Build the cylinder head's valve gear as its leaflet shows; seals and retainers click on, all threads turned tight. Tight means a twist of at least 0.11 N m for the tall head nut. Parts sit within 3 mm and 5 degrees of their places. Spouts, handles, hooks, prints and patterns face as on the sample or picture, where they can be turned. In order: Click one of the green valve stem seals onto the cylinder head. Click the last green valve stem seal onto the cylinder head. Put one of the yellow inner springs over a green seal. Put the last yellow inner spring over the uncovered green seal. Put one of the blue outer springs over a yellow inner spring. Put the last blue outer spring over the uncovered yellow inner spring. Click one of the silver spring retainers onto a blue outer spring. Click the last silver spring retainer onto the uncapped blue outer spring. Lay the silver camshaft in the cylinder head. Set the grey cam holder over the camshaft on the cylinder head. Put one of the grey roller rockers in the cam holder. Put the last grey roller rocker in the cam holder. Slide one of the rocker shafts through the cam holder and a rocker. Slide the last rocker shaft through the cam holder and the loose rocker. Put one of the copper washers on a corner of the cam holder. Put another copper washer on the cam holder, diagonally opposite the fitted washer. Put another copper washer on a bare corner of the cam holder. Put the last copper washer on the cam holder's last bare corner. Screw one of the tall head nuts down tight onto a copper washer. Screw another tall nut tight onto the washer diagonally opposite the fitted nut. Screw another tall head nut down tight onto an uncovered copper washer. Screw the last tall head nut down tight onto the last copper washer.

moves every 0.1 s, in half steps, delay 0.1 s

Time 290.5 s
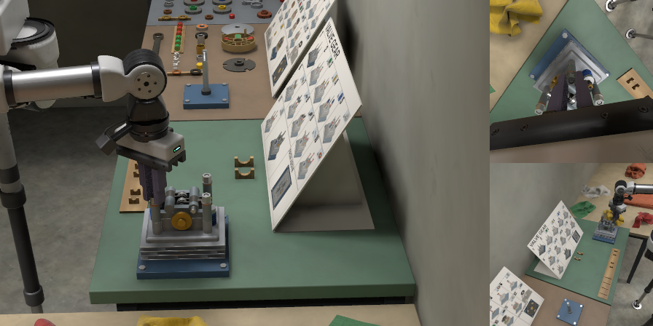C531 R459690537501600500417501556013e369636526

hold
hold
R502500500500492500500
R502500500500454500500
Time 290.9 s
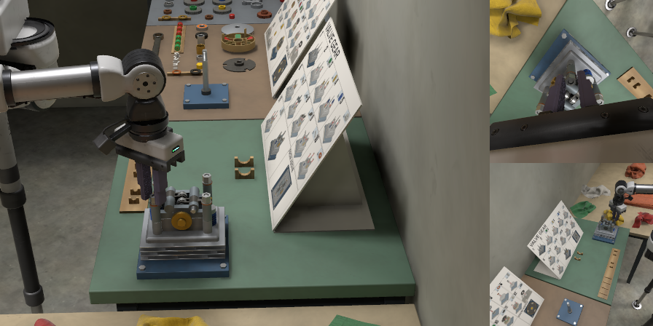C531 R458690537501600500418501557020e368636526

R500500500500414500500
R500500500500392500500
R500500502500388500500
R500500500500388500500e511546485
